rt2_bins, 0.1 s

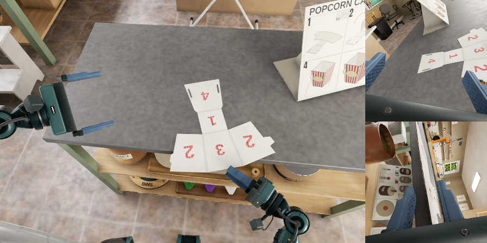R 344 -290 852, 66 75 0, 0 0 100, 32. L 463 35 1090, 40 -88 -25, -77 -18 -61, 110. Base. Camera 121 -170 1556, 50 2 -86, -3 -100 -4

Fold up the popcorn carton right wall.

0 133 130 128 129 127 128 209 128 128 128 128 128 128 0 128 128 128
